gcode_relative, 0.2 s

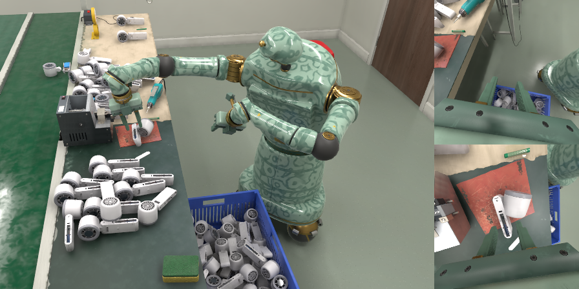R 672 -392 825, -14 13 -98, -68 71 19, 38. L 470 -139 795, -23 -63 -74, -70 64 -33, 38. Camera 1566 538 1685, -68 -42 -60, -55 84 3

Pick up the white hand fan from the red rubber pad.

T1 G91 G1 X5.5 Y-0.9 Z-0.6 A0.0 B-0.1 C0.8 S38.3
T2 G91 G1 X1.3 Y-1.0 Z0.2 A-0.3 B0.3 C0.2 S38.2
